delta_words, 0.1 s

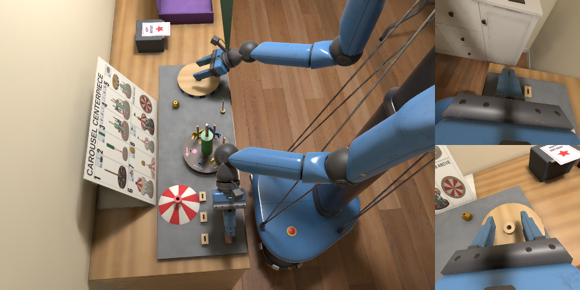R -45 1009 860, -81 58 11, 14 0 99, 56. L 63 989 236, 6 56 -83, -100 0 -8, 3. Base. Camera 1090, 2 88 47, 100 -3 0

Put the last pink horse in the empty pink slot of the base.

L right 1 up 6 near 1 tipaway 0 close 3 B500500500
